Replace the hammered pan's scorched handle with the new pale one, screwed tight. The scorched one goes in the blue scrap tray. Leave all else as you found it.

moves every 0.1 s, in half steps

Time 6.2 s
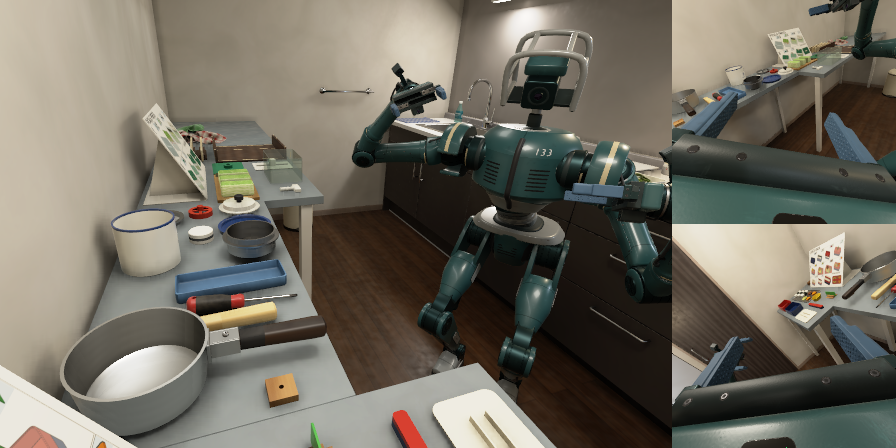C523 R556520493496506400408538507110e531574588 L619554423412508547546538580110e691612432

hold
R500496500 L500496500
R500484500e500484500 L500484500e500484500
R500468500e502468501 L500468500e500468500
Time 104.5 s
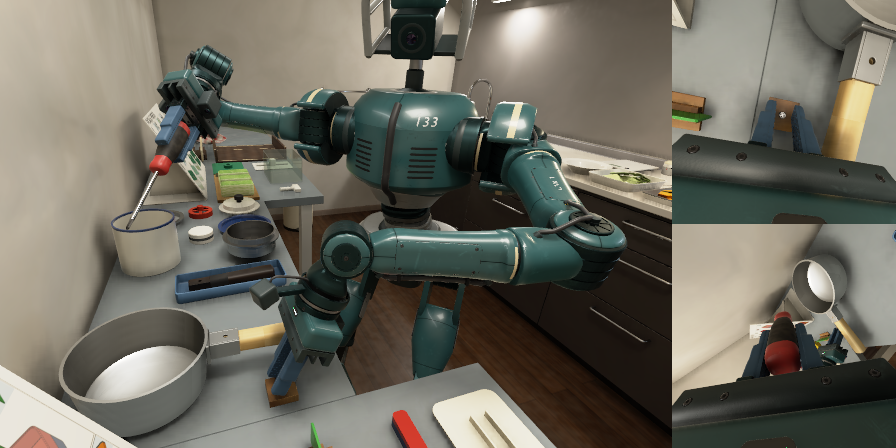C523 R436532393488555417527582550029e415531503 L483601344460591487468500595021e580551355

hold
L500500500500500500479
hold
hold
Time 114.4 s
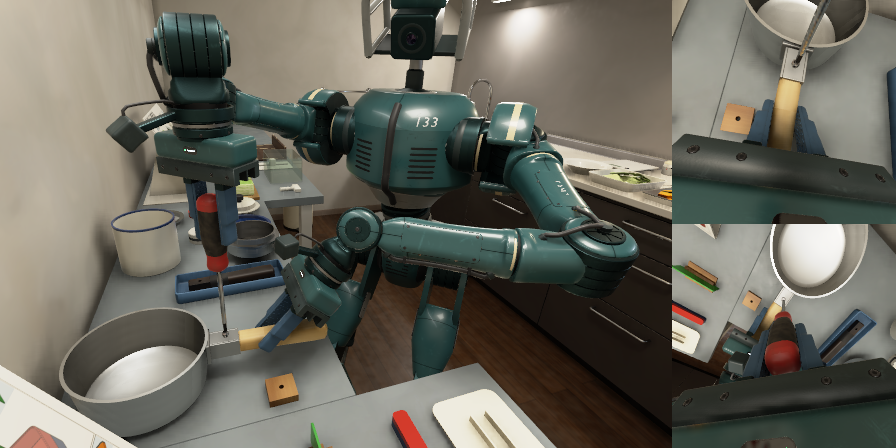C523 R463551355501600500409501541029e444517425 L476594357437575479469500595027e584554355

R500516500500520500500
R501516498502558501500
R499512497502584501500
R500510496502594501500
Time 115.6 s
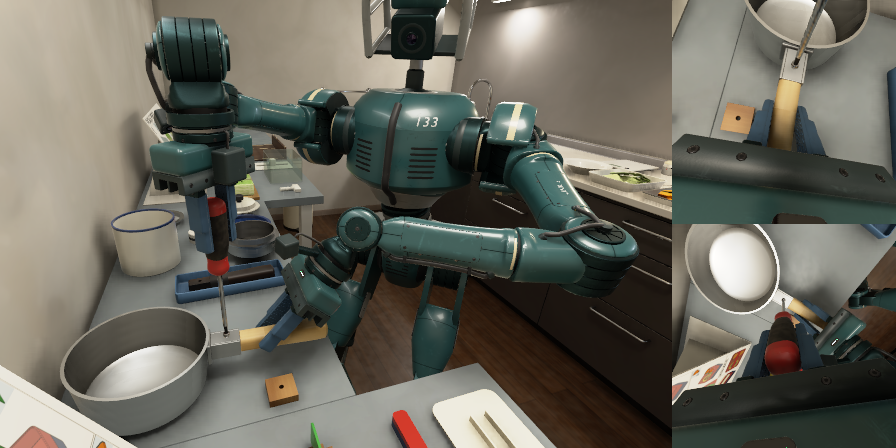C523 R464551353501600499555500583029e446518423 L476594357437575479469500595027e584554355

R493508495504594502500
R496508498501596503500
R494508499501598503500
R492508499502596501500
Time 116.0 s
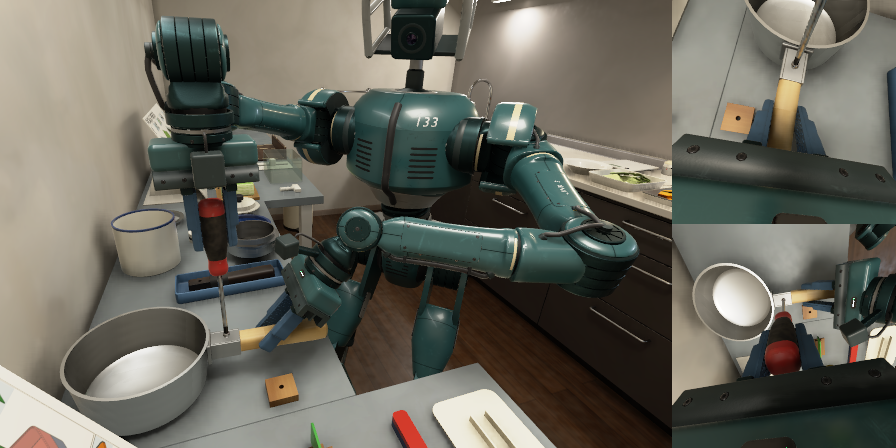C523 R464551353501600499593500537029e446518423 L476594357437575479469500595027e584554355

R494508499502596501500
R495508502501596503500
R493508501502596501500
R493508501502596501500
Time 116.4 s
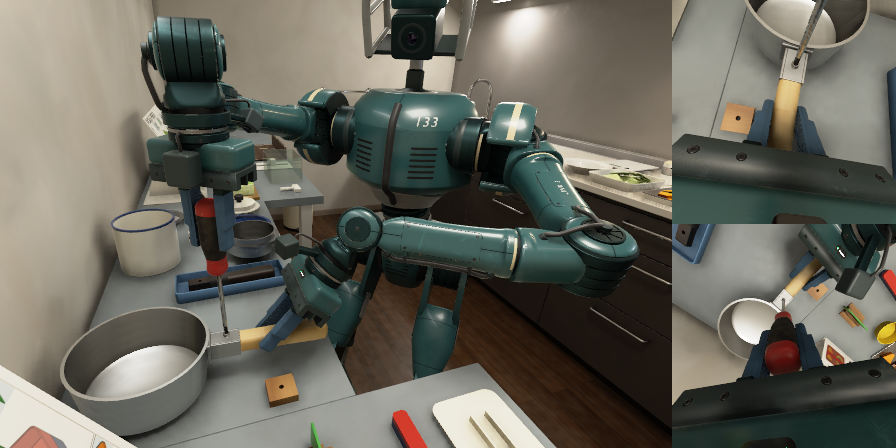C523 R463551353501600499593499462029e446519423 L476594357437575479469500595027e584554355

R494510504502598501500
R496510505502598501500
R496510505502596501500
R497510503504594502500
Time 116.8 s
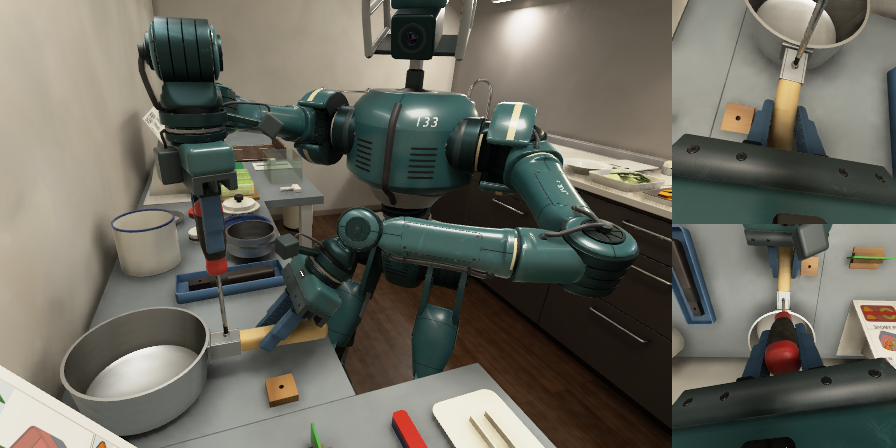C523 R462551353501600499547499412029e445520423 L476594357437575479469500595027e584554355

R499510502504598502500
R498510505502596501500
R498510505502598501500
R498510504502584501500
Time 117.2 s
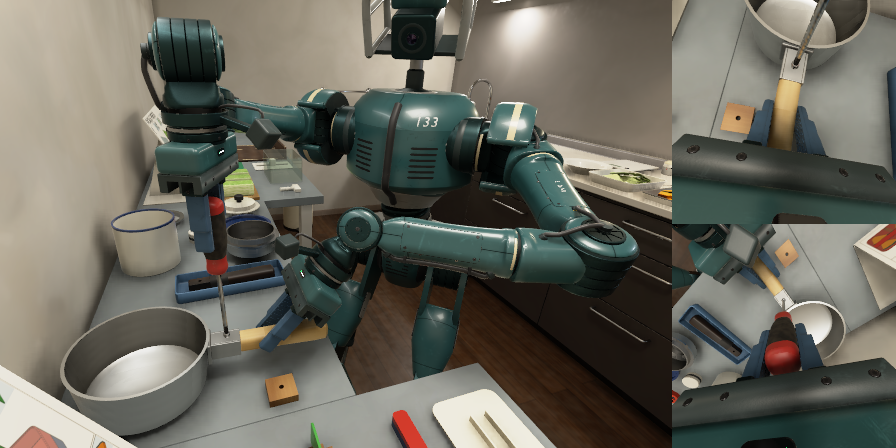C523 R462551354501600499480499402029e444521424 L476594357437575479469500595027e584554355

R499510502502550501500
R497510501502518501500
hold
R498510499
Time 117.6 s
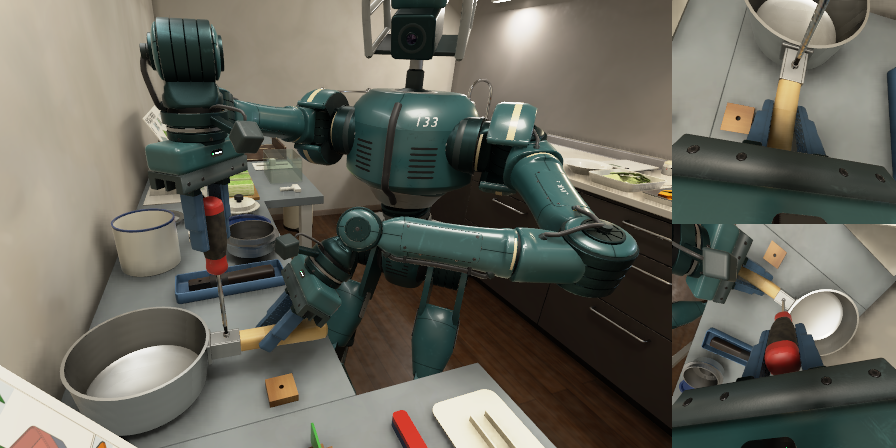C523 R462551354501600499459500409029e444521424 L476594357437575479469500595027e584554355

R500498500500500500500
R498492499502500501500
R500488500502486501500e506480501
R498490499500444500500e504478500
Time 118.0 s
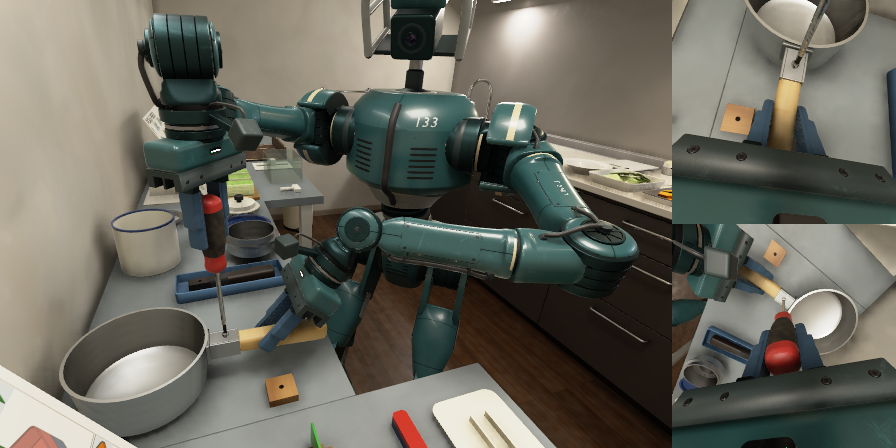C523 R462550354501600500462500407029e445520423 L476594357437575479469500595027e584554355

R497494497498404499500e503490499
R498498495498386499500
R503500493500382500500
R502500495500382500500e509498495
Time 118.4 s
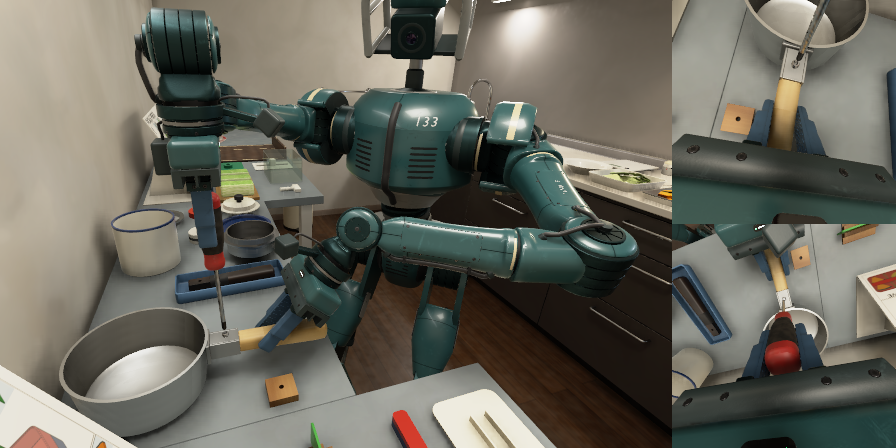C523 R462550353501600500537500407029e446519423 L476594357437575479469500595027e584554355

R502500495500382500500
R503498497498384499500
R505500498498384499500
R504500500498382499500e500498500
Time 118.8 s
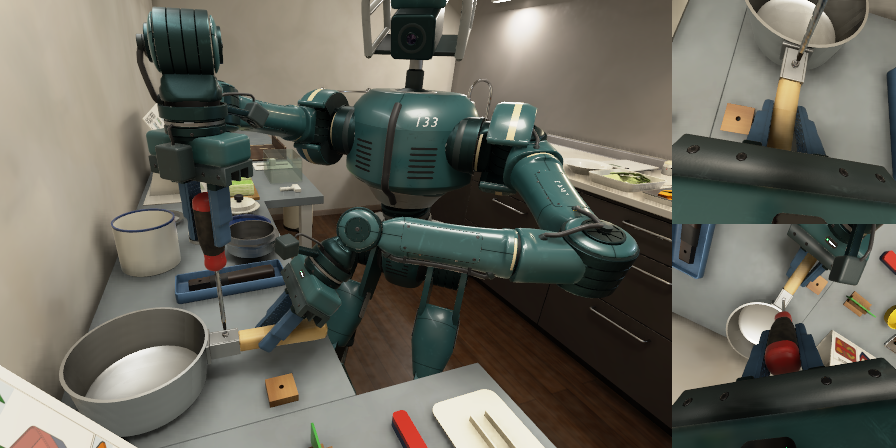C523 R462550353501600500590499456029e447519422 L476594357437575479469500595027e584554355

R505500498500380500500
R505498498500380500500
R506500501500382500500
R503500503498382499500e494500504
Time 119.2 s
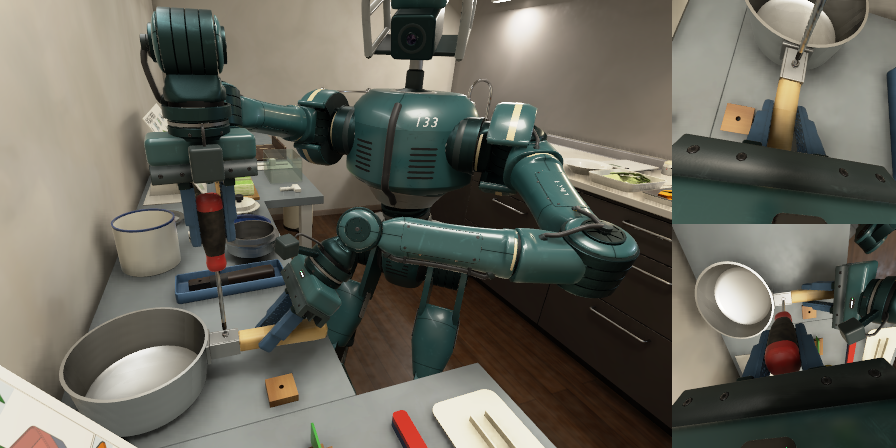C523 R464550352500600500587499549029e447519421 L476594357437575479469500595027e584554355

R502500505498382499500
R502500505498382499500e494484508
R505500504500382500500
R503498503500382500500
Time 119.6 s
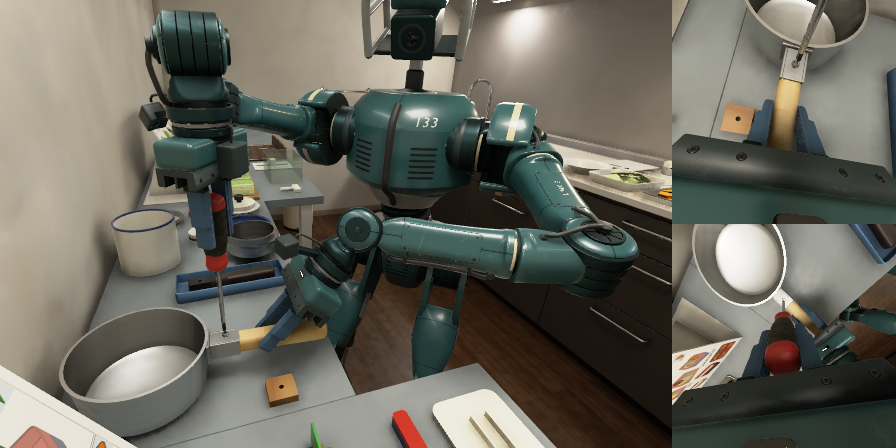C523 R464550353500600500530500595029e446517423 L476594357437574479469500595027e584554355

R503500503500384500500e496502505
R497500507498384499500
R497498507498384499500
R498500504500384500500e497502503
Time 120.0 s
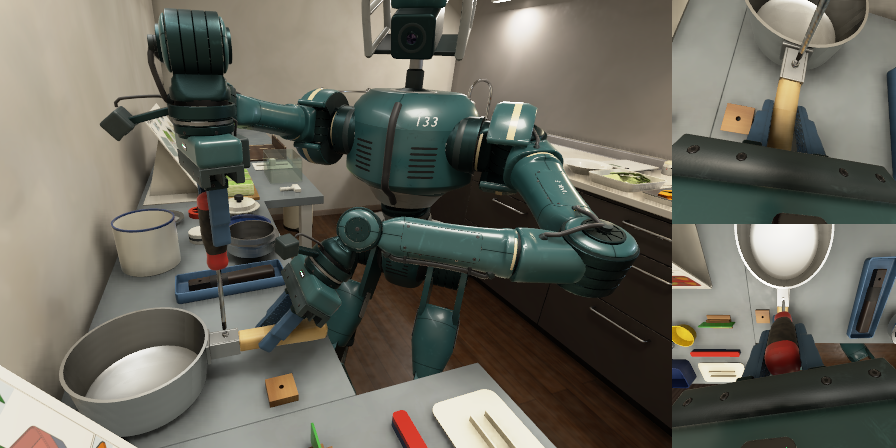C523 R464550355501600500439501579029e445518424 L476594357437575479469500595027e584554355

R499504502500398500500
R500512500500438500500
R499520502500492500500
R501514498500554500500
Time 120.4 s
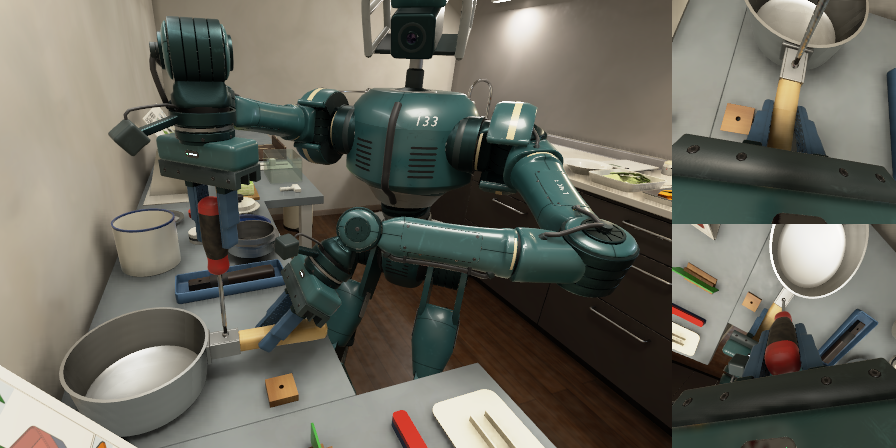C523 R464551355500600500411500545029e444519424 L476594357437575479469500595027e584554355

R501510498500596500500e500498500
R502510496502616501500e503496499
R501510494502620501500e505496498
R499510493502620501500
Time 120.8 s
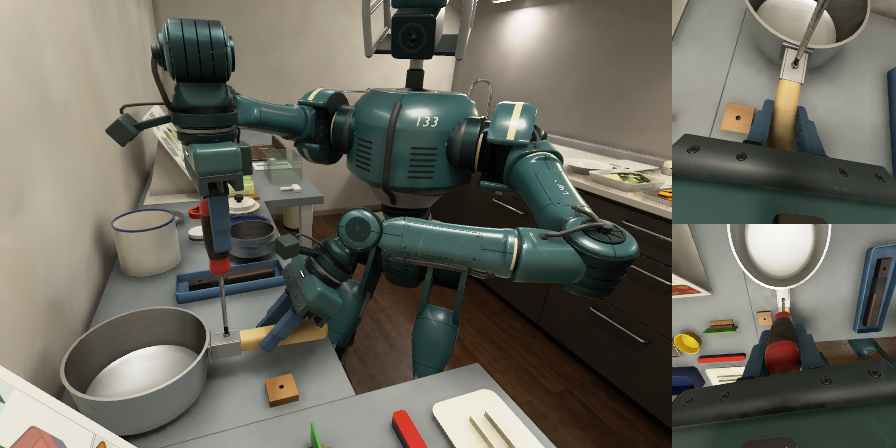C523 R464551354501600499455501589029e445518424 L476594357437575479469500595027e584554355

R498510495502622501500
R496510494502620501500
R493510495502622501500
R493510495502620501500e503496499
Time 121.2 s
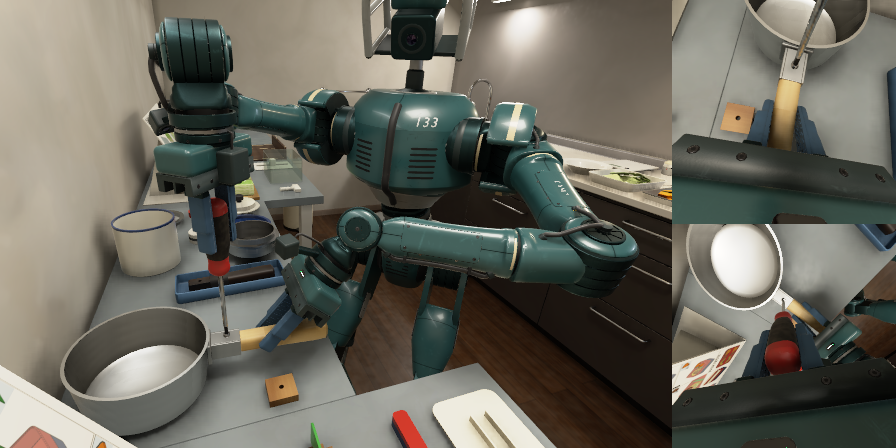C523 R464551353501600499548500588029e446519423 L476594357437575479469500595027e584554355

R493510497502620501500
R492510499502622501500
R492510499502620501500
R493510497504622502500
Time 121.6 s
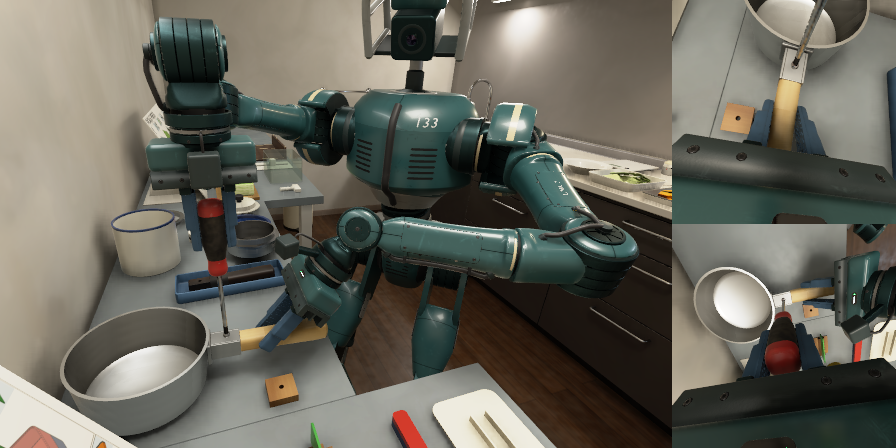C523 R463551353501600499595499532029e446518423 L476594357437575479469500595027e584554355

R494510499504622502500e500496500
R492510503502622501500e494492504
R492510503502622501500
R494510504502620501500
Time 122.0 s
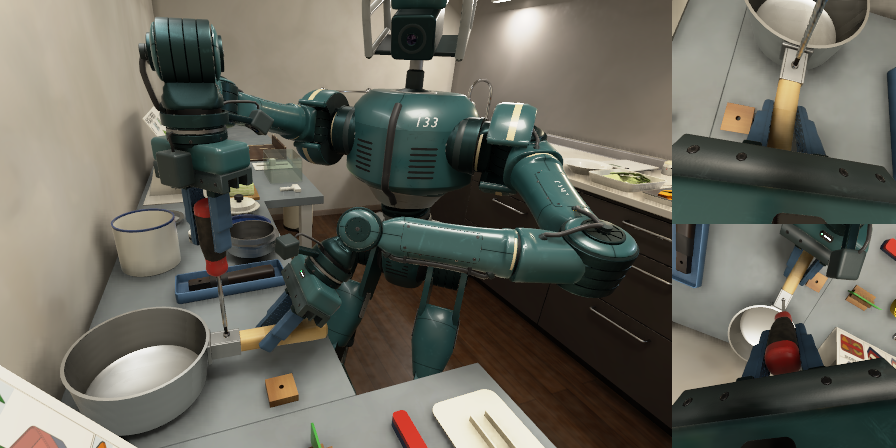C523 R462552353501600499579498439029e445517424 L476594357437575479469500595027e584554355

R495510502504618502500
R495510507502620501500
R497510507502620501500e491496505
R498510504504618502500e498492505
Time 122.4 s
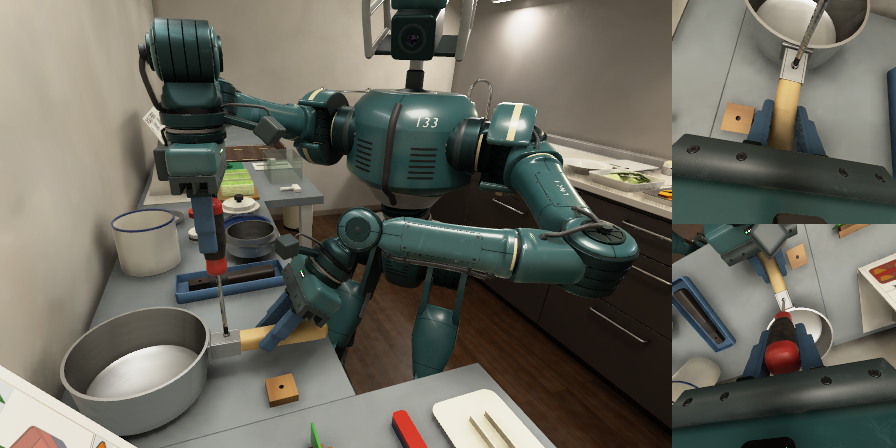C523 R462552354501600499507499400029e444517425 L476594357437575479469500595027e584554355

R501510503504606502500
R500510504502566501500
hold
hold
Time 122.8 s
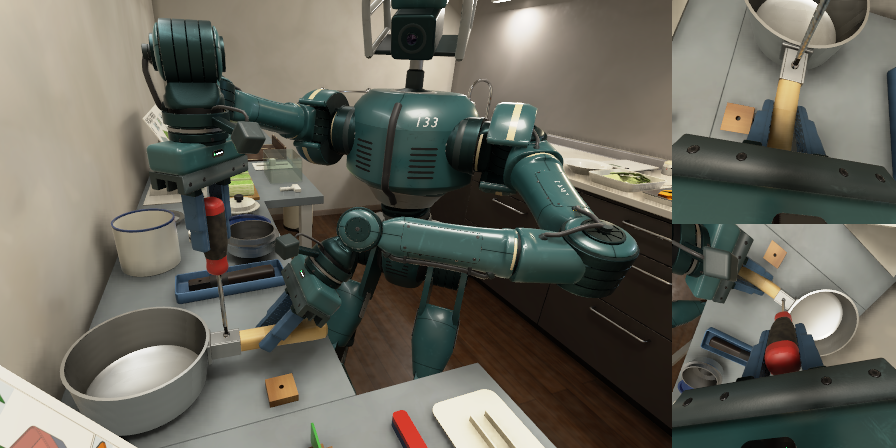C523 R462552355501600499459499409029e443516426 L476594357437575479469500595027e584554355

R498510499
R498506499
R498496499
R498488499502488501500
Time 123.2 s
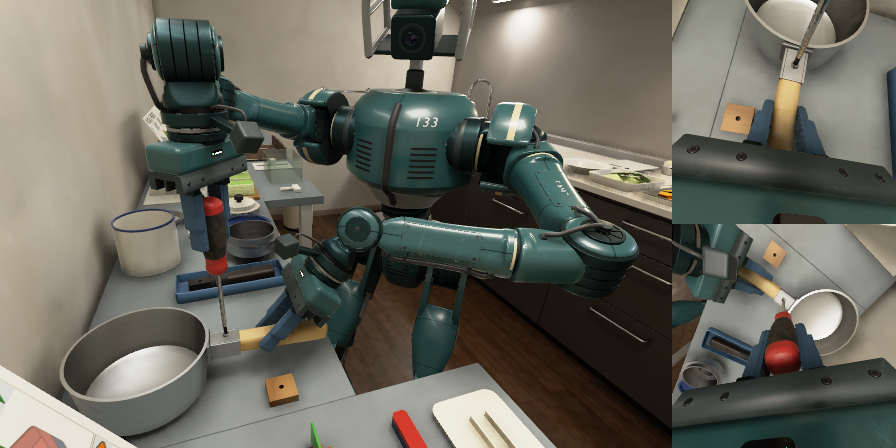C523 R462551354501600499459499409029e444516425 L476594357437575479469500595027e584554355

R501488498502444501500
R500492496500404500500
R501498494500386500500e508498497
R501500494500384500500
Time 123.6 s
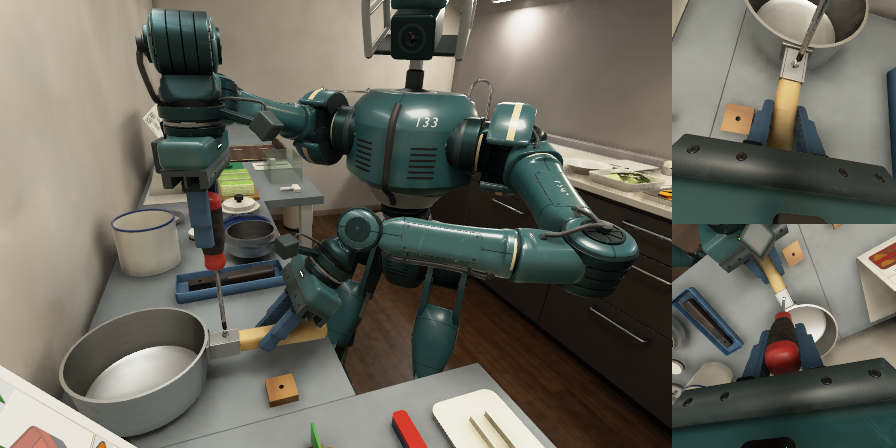C523 R462550354501600500516500401029e445515424 L476594357437575479469500595027e584554355

R500500496498382499500
R502500496498380499500
R503500497500382500500
R505500498500384500500e506496496
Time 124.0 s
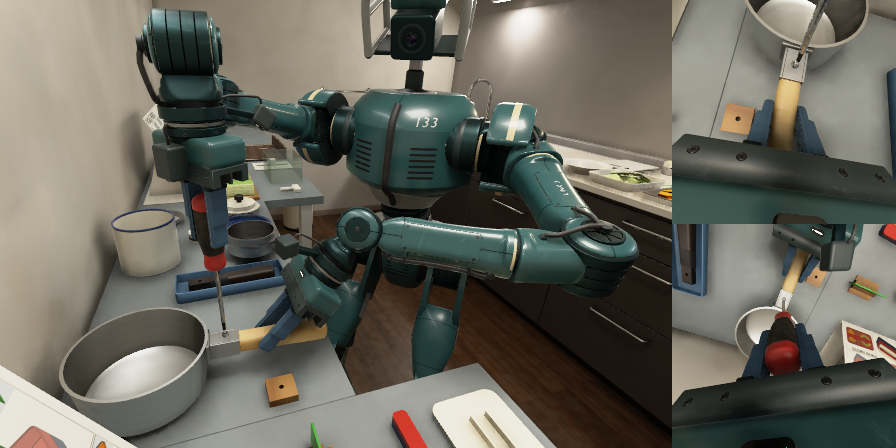C523 R462550353500600500585500447029e446517423 L476594357437575479469500595027e584554355

R508500497500382500500
R504498500498382499500
R504500502498382499500
R504500500500382500500
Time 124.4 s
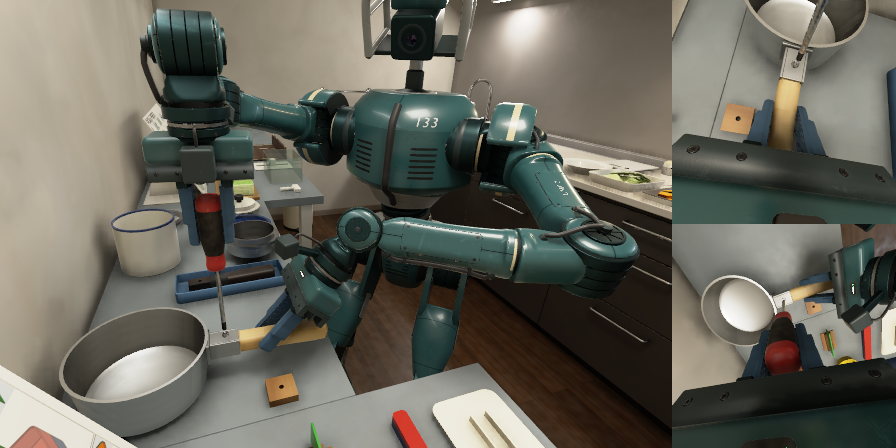C523 R463550353500600500595500530029e447517423 L476594357437575479469500595027e584554355

R506500501500382500500e503496499
R505500502500382500500
R501498507498384499500
R501500507498382499500
